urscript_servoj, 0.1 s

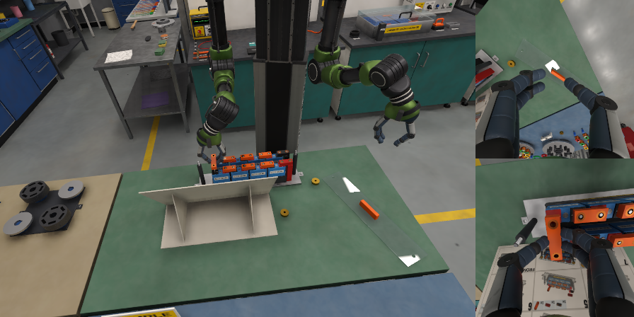R joints -20 -5 103 -40 -95 -96, 436 -166 145, 0 0 -100, -36 93 0, 15, tips 0 -16 145, 12 16 146, -12 16 146. L joints 33 -12 130 -24 -86 -146, 338 441 266, 0 0 -100, 31 95 0, 29, tips 0 24 145, 12 -22 146, -12 -22 146. Torso joints 813. Base. Camera 1120 190 859, -68 -25 -69, -28 96 -7
servoj([-0.3492, -0.0837, 1.7962, -0.6990, -1.6656, -1.6772]) # right
rq_move(225) # right
set_thumb([0.000, -0.016, 0.145]) # right
set_index([0.012, 0.016, 0.146]) # right
set_middle([-0.012, 0.016, 0.146]) # right
servoj([0.5782, -0.2031, 2.2723, -0.4140, -1.4985, -2.5557]) # left
rq_move(196) # left
set_thumb([0.000, 0.024, 0.145]) # left
set_index([0.012, -0.022, 0.146]) # left
set_middle([-0.012, -0.022, 0.146]) # left
set_torso([0.813])
set_base([0.000, 0.000, 0.0000])

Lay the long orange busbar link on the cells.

servoj([-0.3392, -0.0873, 1.7853, -0.6808, -1.6427, -1.6791]) # right
rq_move(254) # right
set_thumb([0.000, -0.003, 0.140]) # right
set_index([0.012, 0.003, 0.141]) # right
set_middle([-0.012, 0.004, 0.142]) # right
set_middle([-0.012, -0.023, 0.146]) # left
set_base([0.000, 0.000, -0.0003])
